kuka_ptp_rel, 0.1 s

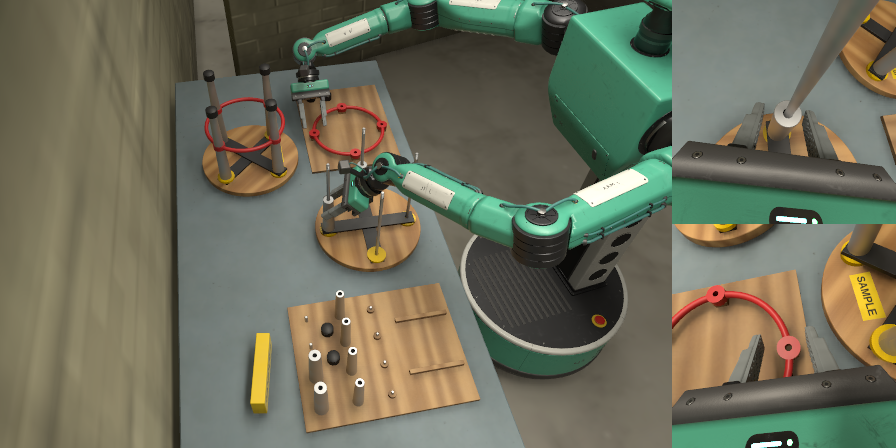R joints 72 53 -84 53 -48 76 -94, 699 -431 57, 8 70 -71, 99 -12 -1, 49. L joints 88 12 -104 78 49 -48 -115, 767 -67 108, 65 -27 -71, -38 -92 0, 46. Torso joints 557. Base. Camera 1021 787 1172, -19 -59 -79, -95 30 0

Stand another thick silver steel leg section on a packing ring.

R: PTP_REL {A1 0.12, A2 0.09, A3 0.00, A4 0.15, A5 -0.02, A6 0.04, A7 0.14}
L: PTP_REL {A1 1.06, A2 0.10, A3 -0.03, A4 0.40, A5 1.09, A6 -0.33, A7 -0.26}
SET_torso({t1 -1.4})
